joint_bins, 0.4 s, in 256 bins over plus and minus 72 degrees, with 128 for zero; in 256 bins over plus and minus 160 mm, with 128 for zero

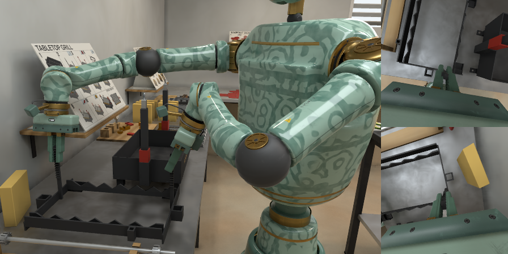R joints 93 23 -100 44 -101 84 -64, 658 -233 161, 10 16 -98, 85 -52 0, 9. L joints 68 9 -83 116 80 -115 -75, 380 -68 160, 34 -23 -91, -52 -85 1, 7. Torso joints 342. Base. Camera 661 658 484, -41 -87 -27, -91 41 3

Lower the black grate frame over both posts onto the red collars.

145 143 127 168 121 136 167 0 142 147 144 151 159 123 118 0 127 128 128 128
